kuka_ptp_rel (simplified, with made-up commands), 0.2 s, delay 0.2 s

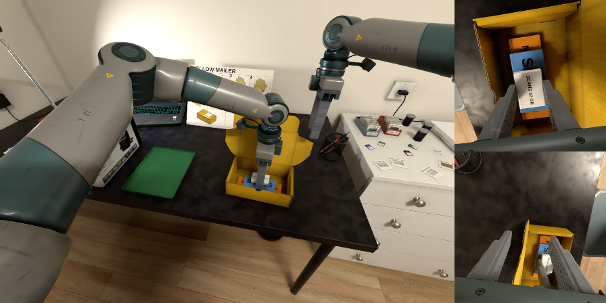R joints 109 21 -104 69 -65 95 -41, 694 -143 220, -12 1 -99, -99 6 12, 60. L joints 104 12 -113 91 -76 71 -19, 606 -3 60, -1 0 -100, 100 -6 -1, 41. Torso joints 565. Base. Head 12 40. Camera 140 17 559, 75 16 -65, 21 -98 0

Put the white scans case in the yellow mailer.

R: PTP_REL {A1 -0.01, A2 -0.03, A3 0.00, A4 -0.05, A5 0.00, A6 0.01, A7 -0.02}
L: GRIP(37.5)
